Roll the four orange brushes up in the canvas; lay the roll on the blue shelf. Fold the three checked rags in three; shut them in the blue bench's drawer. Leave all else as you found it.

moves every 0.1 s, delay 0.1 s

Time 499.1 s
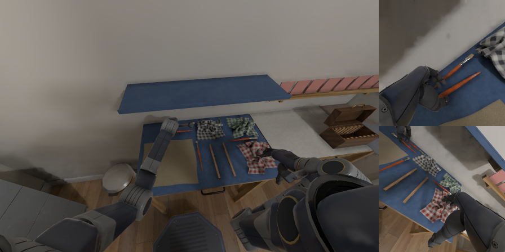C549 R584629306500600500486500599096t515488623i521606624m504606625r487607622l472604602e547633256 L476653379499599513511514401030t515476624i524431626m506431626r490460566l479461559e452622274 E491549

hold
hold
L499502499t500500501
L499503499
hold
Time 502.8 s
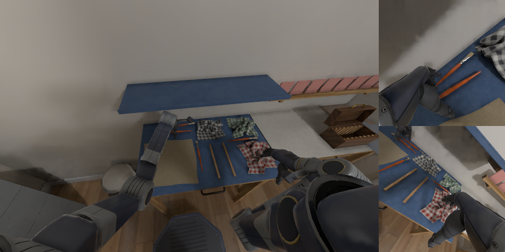C549 R584629306500600500486500599096t515488623i521606624m504606625r487607622l472604602e547633256 L476652379500600500510500401069t515509624i517395624m506455581r490460566l479461559e453618280 E491549

hold
Lt500488501i500508502
Lt500484500i500511502
Lt500486497i500512501
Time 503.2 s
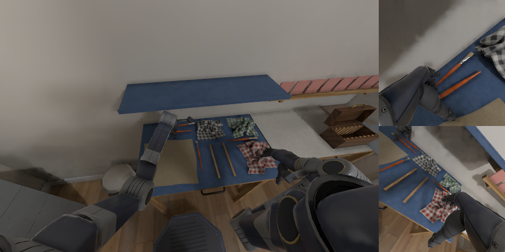C549 R584629306500600500486500599096t515488623i521606624m504606625r487607622l472604602e547633256 L476652379500600500510500401067t515509624i515397624m506456575r490460566l479461559e453618280 E491549

Lt500490492i500511494
Lt501488484i500510490
Lt501489486i501512483
Lt501488490i501511487
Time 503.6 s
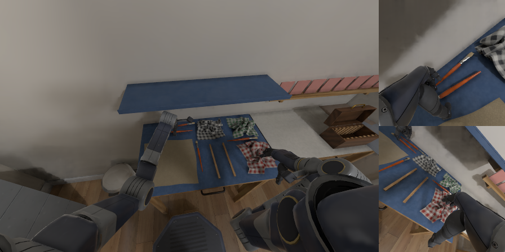C549 R584629306500600500486500599096t515488623i521606624m504606625r487607622l472604602e547633256 L476652379500600500510500401039t516490616i515414620m506456575r490460566l479461559e453618280 E491549

Lt501490497i501510493
Lt500495499i501510498
Li501505500
Li501505500
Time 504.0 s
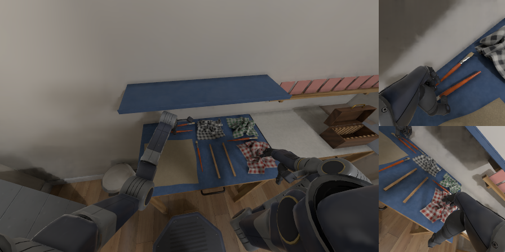C549 R584629306500600500486500599096t515488623i521606624m504606625r487607622l472604602e547633256 L476652379500600500510500401019t517477606i517430607m506456575r490460566l479461559e453618280 E491549

Li500502500
Lt501497500
Lt501498500
Lt500498499i500503499m500500499
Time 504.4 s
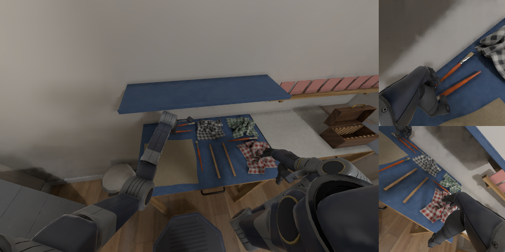C549 R584629306500600500486500599096t515488623i521606624m504606625r487607622l472604602e547633256 L476652379500600500510500401017t517477606i517432608m506456575r490460566l479461559e453618280 E491549

Lt500498500i500501500m501500500
Lt500498500i500502500m500500499
Li500499501m500500501
Li500499500
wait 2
L499501499
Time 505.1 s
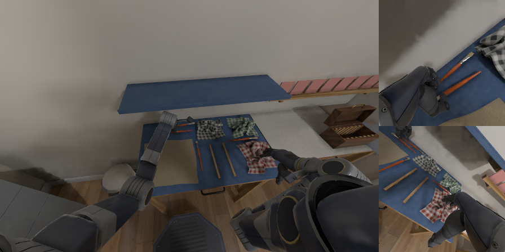C549 R584629306500600500486500599096t515488623i521606624m504606625r487607622l472604602e547633256 L476652379500600500510500401013t517473606i517433608m506457575r490460566l479461559e453618280 E491549

L499503499
L499506499
L500507499
L500508499
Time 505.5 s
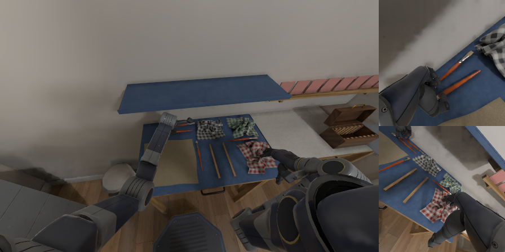C549 R584629306500600500486500599096t515488623i521606624m504606625r487607622l472604602e547633256 L476654379500600500510500401013t517473606i517433607m506457575r490460566l479461559e453618279 E491549

L500508499
L499507499
L499507499
L499506499
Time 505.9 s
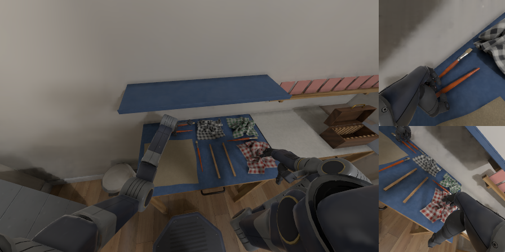C549 R584629306500600500486500599096t515488623i521606624m504606625r487607622l472604602e547633256 L476658379500600500510500401013t517473606i517433607m506457575r490460566l479461559e453619279 E491549

L499504499
hold
L500500499
hold
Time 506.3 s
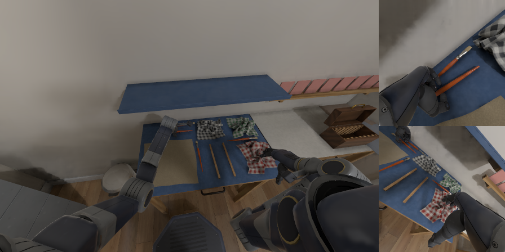C549 R584629306500600500486500599096t515488623i521606624m504606625r487607622l472604602e547633256 L476659379500600500510500401013t517473606i517433607m506457575r490460566l479461559e453619279 E491549

hold
hold
L499500499
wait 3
L500500499
L500501499
hold
hold
L499501499
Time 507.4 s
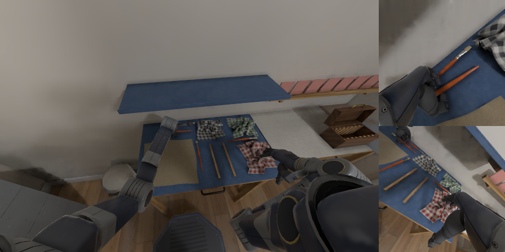C549 R584629306500600500486500599096t515488623i521606624m504606625r487607622l472604602e547633256 L476660379500600500510500401013t517473606i518433607m506457575r490460566l479461559e453619279 E491549

Li500500501
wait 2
Lt500495501i500504501
Lt500495500
Li500505500
Li500505500
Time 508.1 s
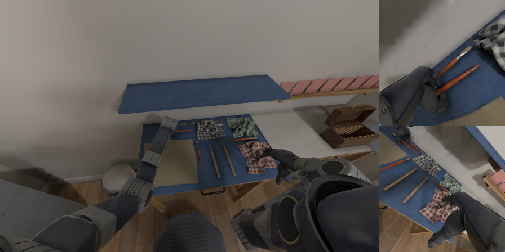C549 R584629306500600500486500599096t515488623i521606624m504606625r487607622l472604602e547633256 L476660379500600500510500401007t517468606i518437608m506457575r490460566l479461559e453619279 E491549

Lt500499500i500505500
Lt500498500i500504500
Lt500497500i500504500
Lt500498500i500502500
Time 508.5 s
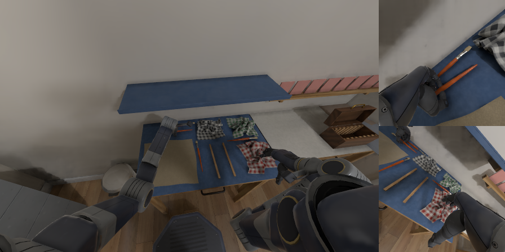C549 R584629306500600500486500599096t515488623i521606624m504606625r487607622l472604602e547633256 L476660379500600500510500401003t517467606i518441607m506457575r490460566l479461559e453619279 E491549

Lt500500499m500500499
Lt501498498i501503498m500500497r500500497l500500498
hold
Lt501497499i501504499m500500497r500500497l501500497
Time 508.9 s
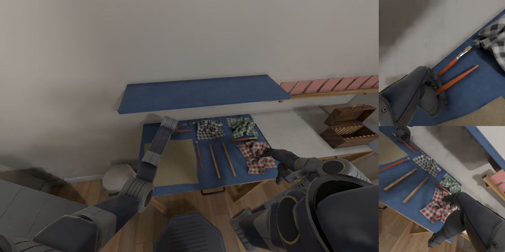C549 R584629306500600500486500599096t515488623i521606624m504606625r487607622l472604602e547633256 L476660379500600500510500401002t518466606i519442607m506457572r490460563l479461558e453619279 E491549

Lm500500497r500500497
Lm500500497l501499498
Lt500497499m500500497r500500497l500500498
Lm500500497l500500498
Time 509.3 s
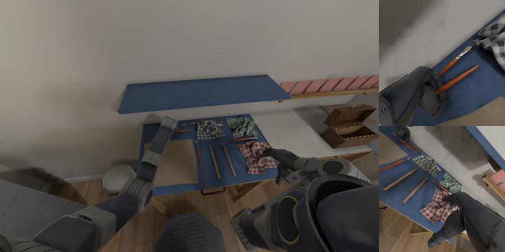C549 R584629306500600500486500599096t515488623i521606624m504606625r487607622l472604602e547633256 L476660379500600500510500401001t518466606i519442607m506456569r490460561l479460555e453619279 E491549

L500500498
L500498498m500500497r500499498l500499498
L500496498
L500493498
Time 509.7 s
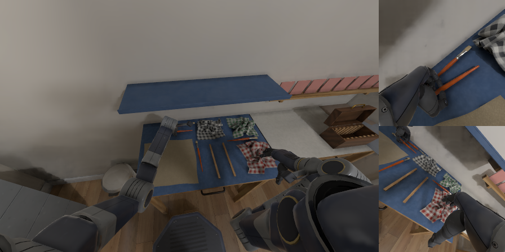C549 R584629306500600500486500599096t515488623i521606624m504606625r487607622l472604602e547633256 L476660379500600500510500401001t518466606i519443608m506456566r490459558l478460553e453619278 E491549

L500492498m500499499r500498499
L500492498
L499493498
hold
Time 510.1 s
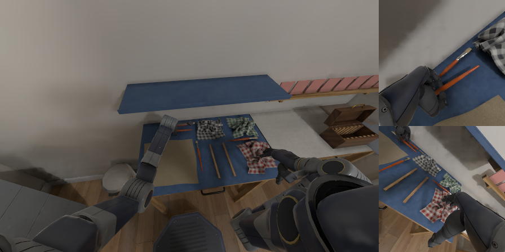C549 R584628306500600500486500599096t515488623i521606624m504606625r487607622l472604602e547633256 L476656378500600500510500401002t518466606i519443608m506456564r490457557l478459552e453619278 E491549

hold
hold
L499498498
L499498496
L499498492
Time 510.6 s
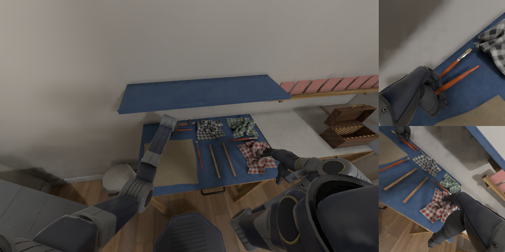C549 R584629306500600500486500599096t515488623i521606624m504606625r487607622l472604602e547633256 L476656378500600500510500401002t518466606i519443608m506456564r490457557l478459552e453619278 E491549

L498497489500499500500
L497496485
L497496482500499500500
L497496480500498500500
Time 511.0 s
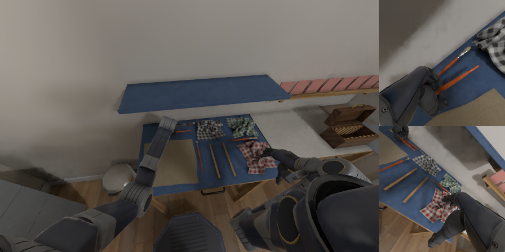C549 R584629306500600500486500599096t515488623i521606624m504606625r487607622l472604602e547633256 L475655373500600500511500401002t518466606i519443608m506455564r490457557l478459552e452621275 E491549

L497496479
L496497479
L495498479
L495499479
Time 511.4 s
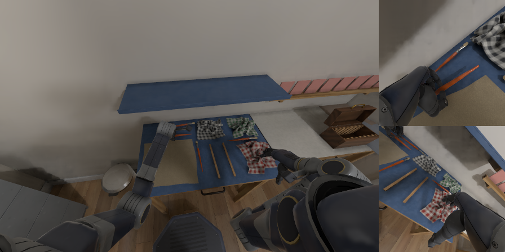C549 R584629306500600500486500599096t515488623i521606624m504606625r487607622l472604602e547633256 L473653364500600501513501401002t518466606i519443608m506455564r490457557l478459552e450626266 E491549

L496499479
L496499479
L495500479
L495500479
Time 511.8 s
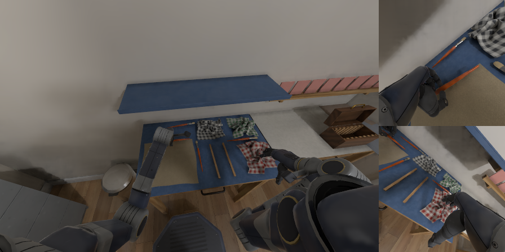C549 R584629306500600500486500599096t515488623i521606624m504606625r487607622l472604602e547633256 L472653354500600500513500401002t518466606i519443608m506455564r490457557l478459552e449629258 E491549

L495500479
L495500478
L495499478
L496499479
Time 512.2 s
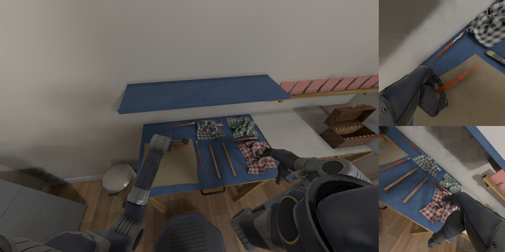C549 R584629306500600500486500599096t515488623i521606624m504606625r487607622l472604602e547633256 L469653345500600500513500401002t518466606i519443608m506455564r490457557l478459552e447632250 E491549

L496500480
L496501480
L496502480
L496505483
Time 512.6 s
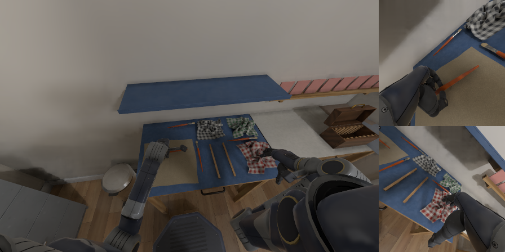C549 R584629306500600500486500599096t515488623i521606624m504606625r487607622l472604602e547633256 L468654336500600500513500401002t518466606i519443608m506455564r490457557l478459552e445633241 E491549

L497508486
L498509490
L499509494
L499507496
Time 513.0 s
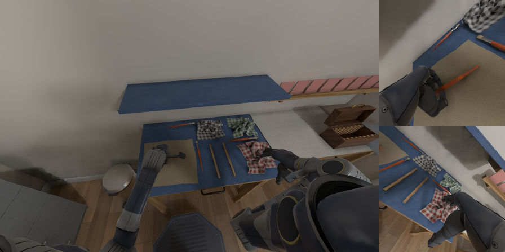C549 R584628306500600500486500599096t515488623i521606624m504606625r487607622l472604602e547633257 L467657331500600500513500401002t518466606i519443608m506455564r490457557l478459552e444633236 E491549

L499504497500499500500
hold
L500500499
hold
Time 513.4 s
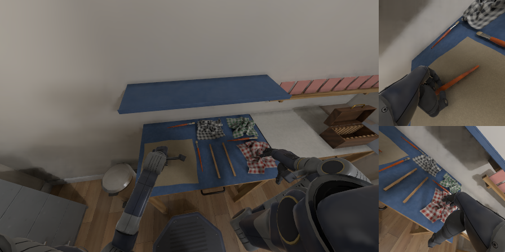C549 R584629306500600500486500599096t515488623i521606624m504606625r487607622l472604602e547633256 L467659330500600500514500401002t518466606i519443608m506455564r490457557l478459552e443633235 E491549

hold
Lt501498499
Lt500499500i500501500
Lt500501500i500499500
Lt500503501i500498500
Lt500504500i500497500
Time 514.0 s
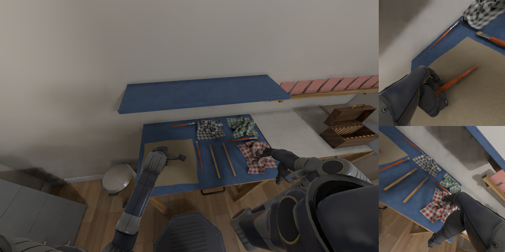C549 R584629306500600500486500599096t515488623i521606624m504606625r487607622l472604602e547633256 L467659331500600500514500401003t518467606i519441608m506455564r490457557l478459552e443633235 E491549

Lt500504500i500496500
Li499494500m500501504r500500503l500500502
Lm500500506r500500504l500501503
Lm500500506r500500504
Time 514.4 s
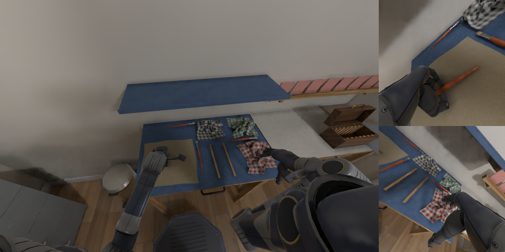C549 R584629306500600500486500599096t515488623i521606624m504606625r487607622l472604602e547633256 L467659331500600500514500401010t518471607i519437608m506456565r490457558l478459553e443633235 E491549

Lm500500506r500502505
Ll500500502
Lr500502503
Lm500500501r500500502
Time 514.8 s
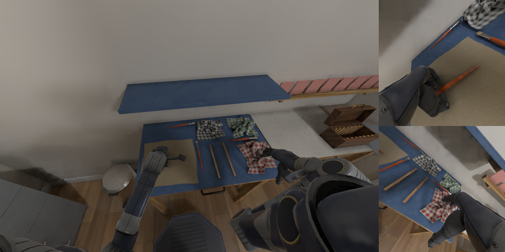C549 R584629306500600500486500599096t515488623i521606624m504606625r487607622l472604602e547633256 L467659331500600500514500401011t518471607i518434608m506456573r490459564l478460556e443633235 E491549

Ll501500502
Lr500500501
hold
L500495499l500500501
L500491499
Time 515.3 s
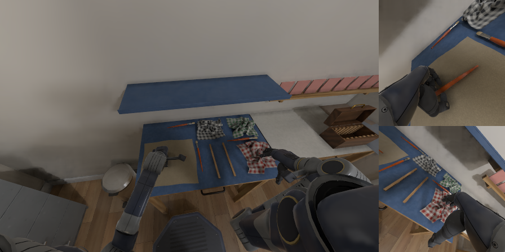C549 R584629306500600500486500599096t515488623i521606624m504606625r487607622l472604602e547633256 L467659330500600500514500401011t518472607i518434608m506456574r490460566l479460558e443633235 E491549

L500489499
L500489499
L499489499
L499490499
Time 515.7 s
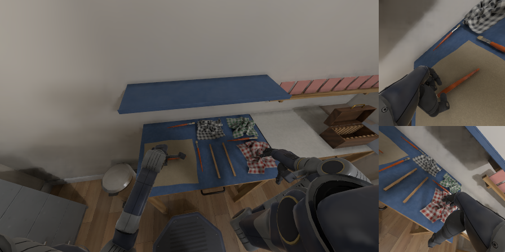C549 R584629306500600500486500599096t515488623i521606624m504606625r487607622l472604602e547633256 L467653330500600500513500401011t518472607i518434608m506456574r490460566l478460559e444633237 E491549

hold
L500498500
L500499499
hold
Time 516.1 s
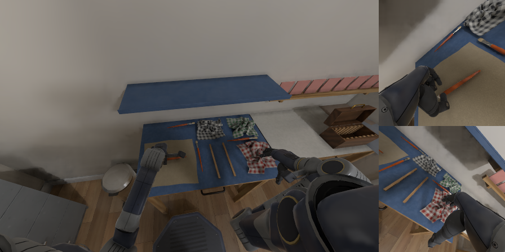C549 R584629306500600500486500599096t515488623i521606624m504606625r487607622l472604602e547633256 L467652331500600500514500401011t518472607i518434608m506456574r490460566l478460559e444633238 E491549

Lt499502500i499498500
L500500501
L501500503t500502500
L502499505
L503500507
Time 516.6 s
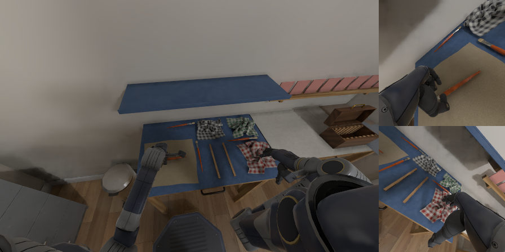C549 R584629306500600500486500599096t515488623i521606624m504606625r487607622l472604602e547633257 L467652332500600500514500401014t517474607i517432608m506456574r490460566l478460559e444633239 E491549

L504500510501499500500
L505499513
L506500516502499500500
L506500518
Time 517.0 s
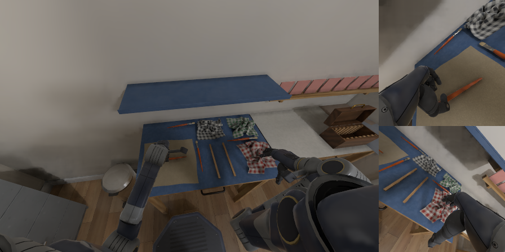C549 R584629306500600500486500599096t515488623i521606624m504606625r487607622l472604602e547633256 L469652336500600501514501401014t517474607i517432608m506456574r490460566l478460559e445633243 E491549

L507500519502499500500
L507500519
L507500519502499500500
L507499519502499500500
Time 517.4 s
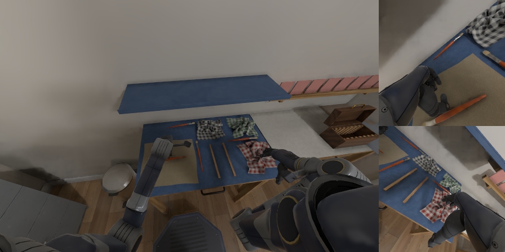C549 R584629306500600500486500599096t515488623i521606624m504606625r487607622l472604602e547633256 L472652345499600503516503401014t517474607i517432608m506456574r490460566l478460559e447631250 E491549

L507499519502499500500
L507500519502499500500
L507500519502499500500
L507499519
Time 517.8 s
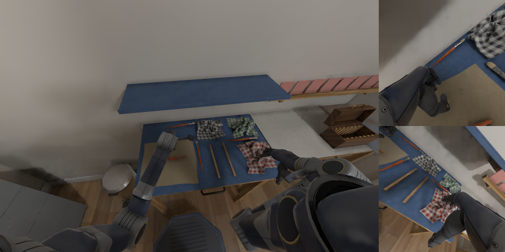C549 R584629306500600500486500599096t515488623i521606624m504606625r487607622l472604602e547633256 L475653354499600505517505402014t517474607i517432608m506456574r490460566l478460559e449629258 E491549

L507499519502498500500
L507500518
L506500518501499500500
L506500519501499500500
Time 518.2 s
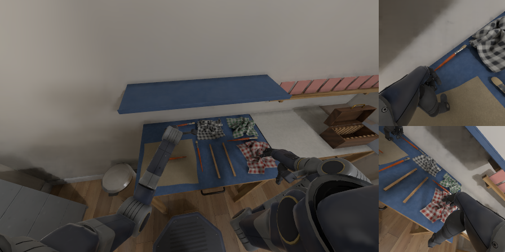C549 R584629306500600500486500599096t515488623i521606624m504606625r487607622l472604602e547633256 L479653364499600507520507402014t517474607i517432608m506456574r490460566l478460559e452626267 E491549

L505500520501499500500
L505500520500499500500
L504501520500499500500
L504501520500499500500
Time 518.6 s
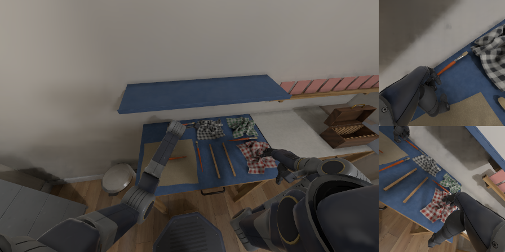C549 R584629306500600500486500599096t515488623i521606624m504606625r487607622l472604602e547633256 L481653372498600507521507403014t517474607i517432608m506456574r490460566l478460559e455622273 E491549

L504501520500499500500
L504500520499499499500
L504500519499498499500
L504500519
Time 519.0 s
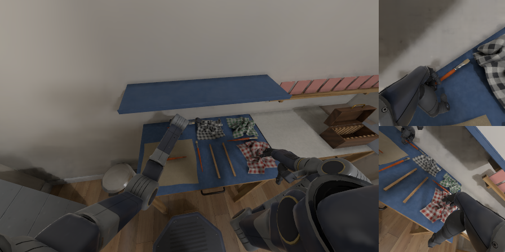C549 R584629306500600500486500599096t515488623i521606624m504606625r487607622l472604602e547633256 L484654383499600505523506403014t517474607i517432608m506456574r490460566l478460559e458614284 E491549

L503501517499499500500
L502501515498499499500
L502501512498500499500
L501500509498500499500
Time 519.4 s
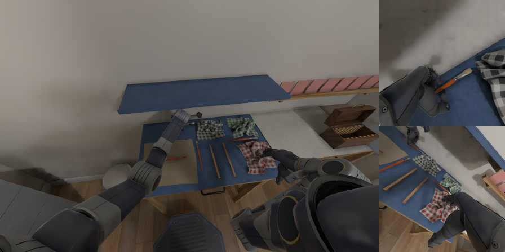C549 R584629306500600500486500599096t515488623i521606624m504606625r487607622l472604602e547633256 L485655390499600503525503403014t517474607i517432608m506456574r490460566l478460559e461607290 E491549

L500500506498500499500
L499499503
L499500502i500498500
L499500502
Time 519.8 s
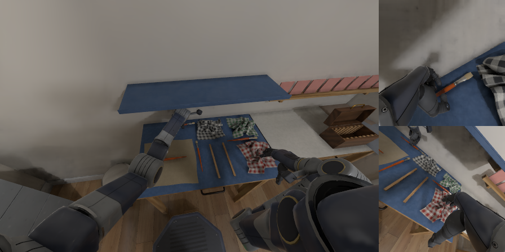C549 R584628306500600500486500599096t515488623i521606624m504606625r487607622l472604602e547633257 L486655393500600501525501403013t517474607i517435608m506456574r490460566l478460559e462602294 E491549

Li500497500
Li500496500
hold
L499500501501501501500i500495500
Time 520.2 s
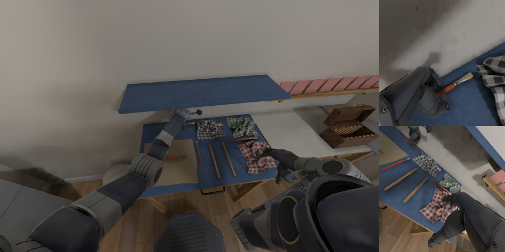C549 R584628307500600500486500599096t515488623i521606624m504606625r487607622l472604602e547633257 L486655393500600502525502403013t517474607i518435607m506456574r490460566l478460559e462603294 E491549

L499500500504501501500i499494500
L500499499505501501500
L500498498505501502500i499495501
L500499499504501501500
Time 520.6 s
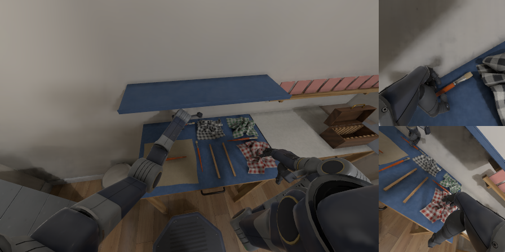C549 R584629306500600500486500599096t515488623i521606624m504606625r487607622l472604602e547633256 L486656392498600509524509403015t517474607i517431607m506456574r490460566l478460559e461607290 E491549

L500502499
L499504499i500499500
L499506499
L499506500i500501500
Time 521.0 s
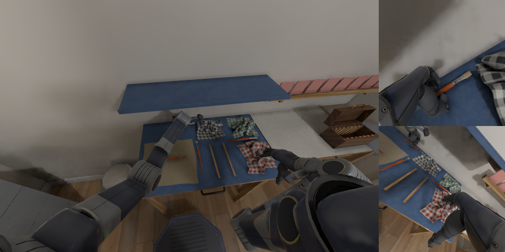C549 R584629306500600500486500599096t515488623i521606624m504606625r487607622l472604602e547633256 L486658393498599511523511403016t517474607i517429608m506456574r490460566l478460559e460608289 E491549

L499505499i500501500
Li500502500
L499501499
hold
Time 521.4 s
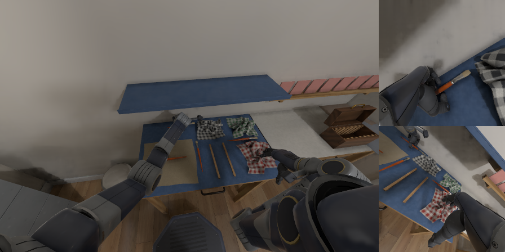C549 R584629306500600500486500599096t515488623i521606624m504606625r487607622l472604602e547633256 L486659393498599510523511403015t517474606i517431608m506456574r490460566l478460559e461608289 E491549

Li500501500
Lt500497500i501504500
L499500499499500500500t500496500i501505500
L499500499498500500500t500496500i500505500
L499501499498500499500t500497500i500505500
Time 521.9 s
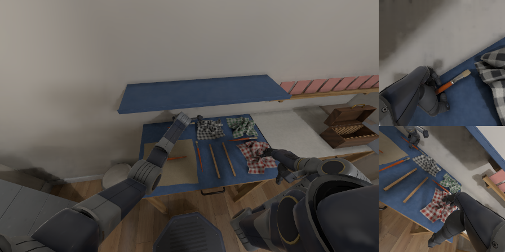C549 R584629306500600500486500599096t515488623i521606624m504606625r487607622l472604602e547633256 L486659393498600509523509403010t517471606i518436608m506456574r490460566l478460559e461607290 E491549

L499500499498500499500i500505500
L499500499498500499500t500498501i501505500
L499501499498500500500t500498501i501505500
Lt500497500i500505500
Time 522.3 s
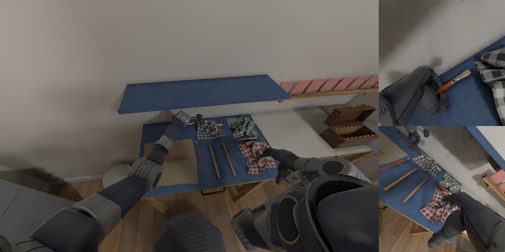C549 R584629306500600500486500599096t515488623i521606624m504606625r487607622l472604602e547633256 L486660393499600506523506403005t517469606i518441608m506456574r490460566l478460559e461606291 E491549

Lt500496500i500505500
Lt500500499i500501499
Lt501498498i501503497m500500498r500500498l501500499
Lt501497498m500500497r500500497l501500497
